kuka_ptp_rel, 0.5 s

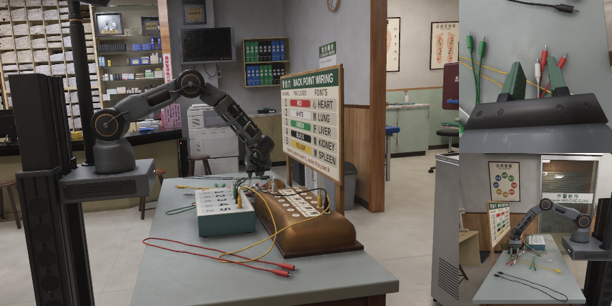R joints 4 61 80 58 62 43, 585 108 68, -2 75 -66, 100 5 2, 36. Torso joints 546. Base. Camera 323 -1284 390, 11 98 -16, 99 -12 -6

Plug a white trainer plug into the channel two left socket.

PTP_REL {A1 0.31, A2 2.98, A3 -1.66, A4 2.67, A5 1.32, A6 -0.70}
